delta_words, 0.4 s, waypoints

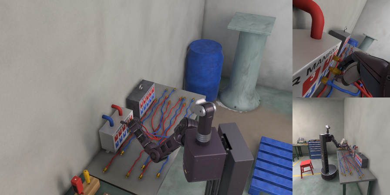R -133 1394 1443, -25 92 30, 41 -18 89, 13, tips 13 25 104, 20 51 106, 5 49 105, -8 36 47, -18 35 42. Base. Camera 1508, -2 62 78, 100 3 0

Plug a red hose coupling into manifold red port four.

R left 3 down 1 away 2 close 13t500521493i498488495m500493497r500500500l500500500 B500500500
